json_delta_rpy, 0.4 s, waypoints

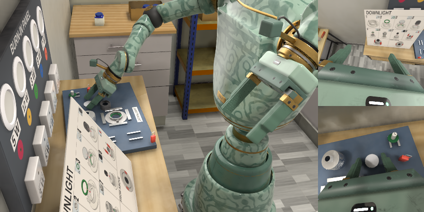R 597 -212 35, 70 2 -72, 3 -100 0, 57. L 389 454 402, 67 7 -74, -17 -95 -25, 110. Base. Camera 658 810 722, -26 -77 -58, -95 30 3

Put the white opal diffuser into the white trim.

{"right": {"position": {"x": 0.5, "y": -1.0, "z": -0.5}, "rotation": {"roll": 0.0, "pitch": 0.1, "yaw": -0.4}, "grip": 0.34}, "left": {"position": {"x": 0.1, "y": -0.1, "z": -0.1}}, "base": {"forward": 0.0, "left": -0.1, "turn_left": 0.0}}
